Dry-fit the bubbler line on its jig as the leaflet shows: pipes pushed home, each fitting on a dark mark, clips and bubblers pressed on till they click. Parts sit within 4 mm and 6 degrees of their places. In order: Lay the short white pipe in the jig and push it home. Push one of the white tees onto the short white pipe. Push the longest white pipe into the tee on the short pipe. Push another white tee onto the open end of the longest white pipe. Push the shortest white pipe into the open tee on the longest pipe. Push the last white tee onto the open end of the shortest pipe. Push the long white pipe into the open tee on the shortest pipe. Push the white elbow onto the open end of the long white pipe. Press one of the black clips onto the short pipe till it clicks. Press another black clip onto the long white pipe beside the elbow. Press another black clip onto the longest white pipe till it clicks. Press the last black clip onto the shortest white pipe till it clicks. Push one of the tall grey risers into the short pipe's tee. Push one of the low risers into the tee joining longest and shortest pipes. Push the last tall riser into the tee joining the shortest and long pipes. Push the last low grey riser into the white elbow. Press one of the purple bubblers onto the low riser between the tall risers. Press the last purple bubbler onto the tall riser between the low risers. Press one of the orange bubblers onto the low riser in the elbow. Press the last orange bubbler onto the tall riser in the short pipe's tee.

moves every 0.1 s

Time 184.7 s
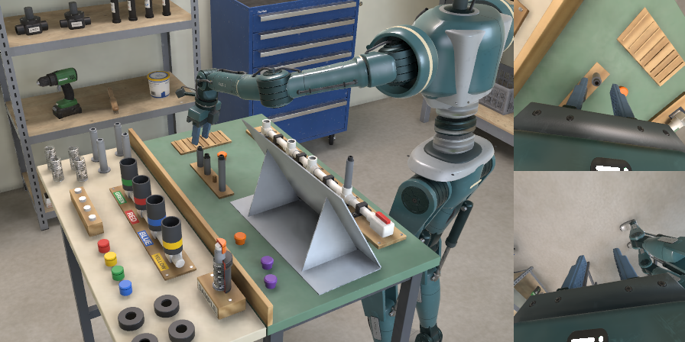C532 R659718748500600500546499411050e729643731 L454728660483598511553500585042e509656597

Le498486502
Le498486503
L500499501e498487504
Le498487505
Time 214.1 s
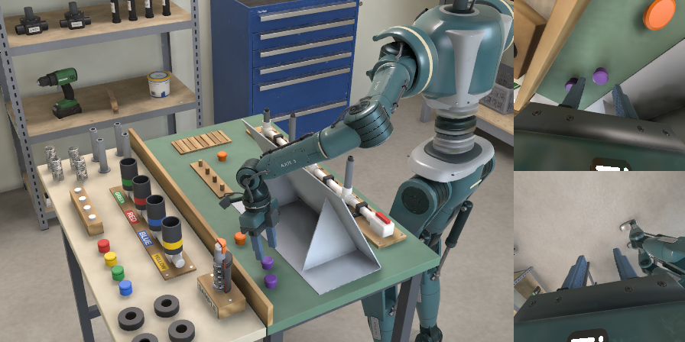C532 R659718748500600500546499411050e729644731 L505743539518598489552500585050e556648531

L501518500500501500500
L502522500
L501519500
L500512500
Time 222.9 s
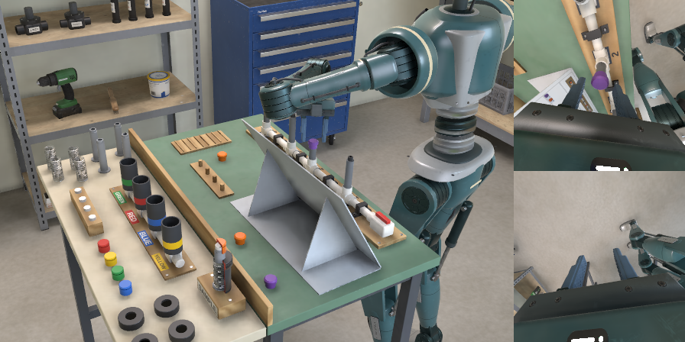C532 R659718748500600500546499411050e729644731 L542722647499598479600501498050e511661591

L490465475502484500500
L484460462502475500500
L481457453502469500500
L479457449502466501500
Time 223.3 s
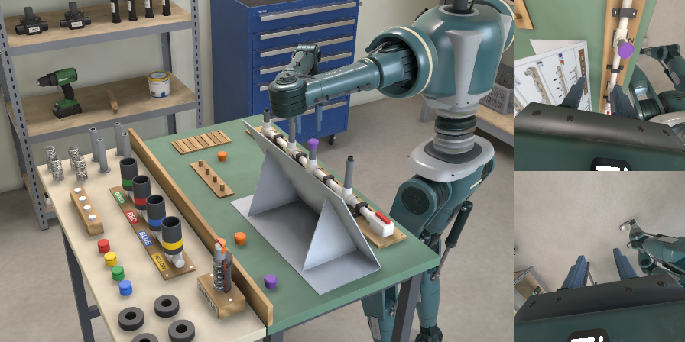C532 R659718748500600500546499411050e729644731 L535703630506598484593500536050e516650570

L478459447502465501500
L477460446502464501500
L477461445502463502500e557477446
L477465443502462502500e560486454
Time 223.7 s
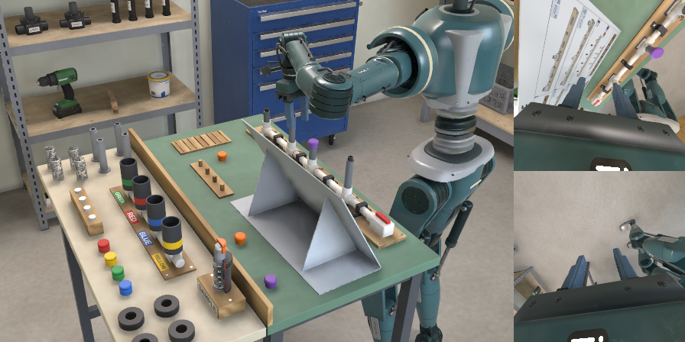C532 R659718748500600500546499411050e729644731 L525686608510599492562500579050e537637543

L477470442502463502500
L479476443501464502500
L481482445500466502500e546486482
L483489448500468503500e542482488
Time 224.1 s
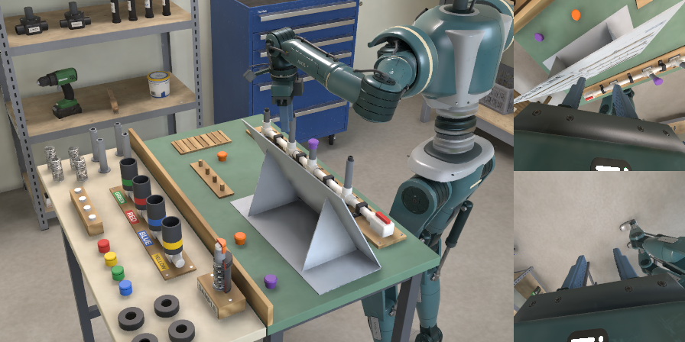C532 R659718748500600500546499411050e729644731 L516677585510600499515499599050e559632531

L485495449499470503500e535487492
L487502449499471503500
L488508449499471502500
L490515449499472502500
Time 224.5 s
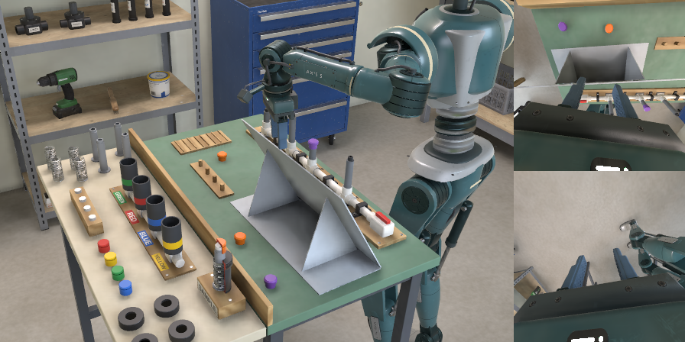C532 R659718748500600500546499411050e729644731 L511678566506600502477500597050e573628528

L492522449499473502500
L494530447499473503500
L494537446498473502500e514509497
L495542446498473502500
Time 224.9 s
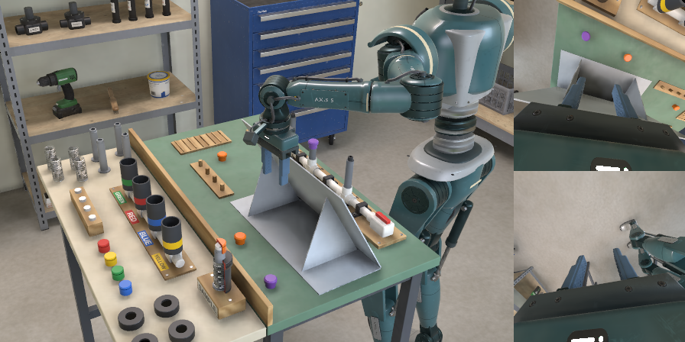C532 R659718748500600500546499411050e729644731 L508692541503600502437500578050e580630527

L495547449498474502500
L496549456498478502500
L497550465498483501500
L497552478499489501500
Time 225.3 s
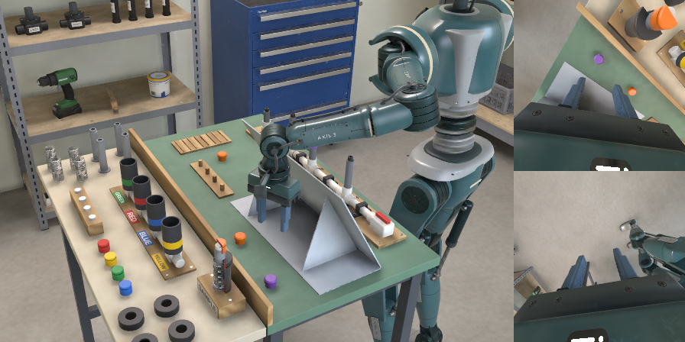C532 R659718748500600500546499411050e729643731 L507713524501600501417500555050e579635526

L497555490499494501500e488522500
Re499502499 L498558498e487525501
L499558500e485525502
Re501498501 L499545501e487519503
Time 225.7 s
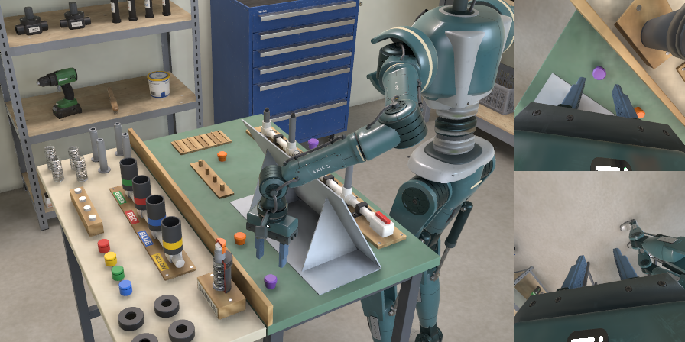C532 R659718748500600500546500411050e729645731 L506734522500600500415500553050e573645527

L500528501
L500512500
hold
hold
hold
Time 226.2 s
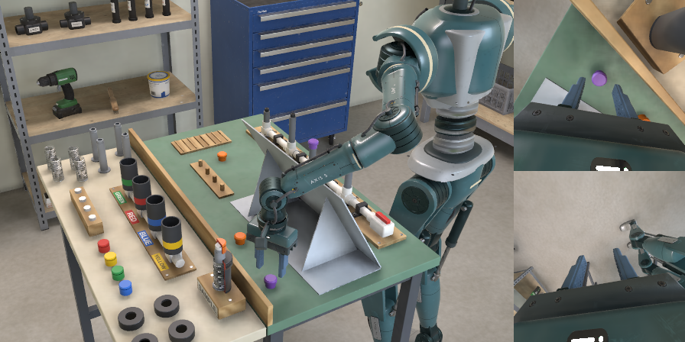C532 R659718748500600500546499411050e729644731 L506741522500600500415500553050e571649527

hold
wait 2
Le497495500
Le489484501
L499500501e484478502
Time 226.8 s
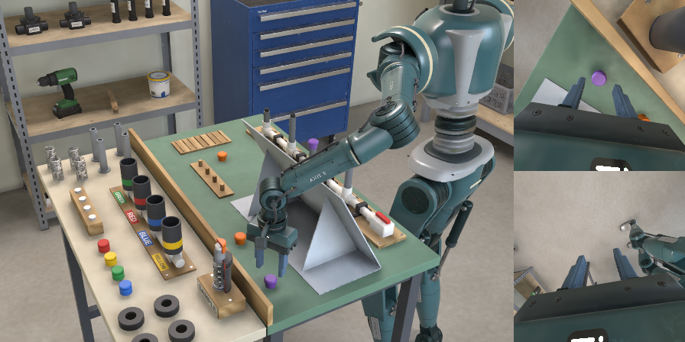C532 R659718748500600500546500411050e729644731 L506741522500600500415500553050e569646527

Re500500500 Le482477504
Le482479505
Le483479506
Le483481507
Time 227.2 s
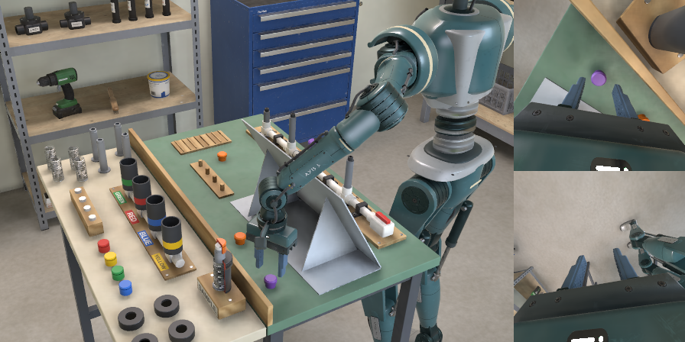C532 R659718748500600500546500411050e729644731 L506741522500600500415500553050e562636529

L500500500500501500500e483482508
Le483486508
Le485488508
hold
